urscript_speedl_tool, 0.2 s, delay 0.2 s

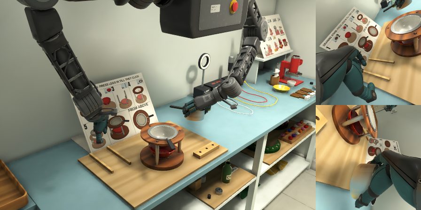R 191 629 1312, -31 79 52, -91 -8 -41, 92, tips 16 -9 124, 21 97 125, 4 98 125, -12 97 122. L -193 568 960, 0 100 0, -3 0 -100, 34, tips 15 -13 109, 15 -80 110, 6 -43 74, -10 -40 66. Base. Camera 1538, 1 41 91, 100 -2 0

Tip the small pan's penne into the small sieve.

speedl(in_tool([0.024, 0.159, -0.141, -0.54, 0.27, -0.39]), a=5) # right
rq_move(52) # right
set_thumb([-0.008, -0.001, 0.000]) # right
set_index([0.000, 0.000, 0.000]) # right
set_middle([0.000, 0.000, 0.000]) # right
set_ring([0.000, 0.000, 0.000]) # right
speedl(in_tool([0.000, 0.000, 0.000, 0.00, 0.00, 0.00]), a=5) # left
rq_move(165) # left
set_thumb([0.000, 0.000, 0.000]) # left
set_index([0.000, 0.000, 0.000]) # left
set_middle([0.000, 0.000, 0.000]) # left
set_ring([0.000, 0.000, 0.000]) # left
set_base([0.000, 0.000, 0.00])
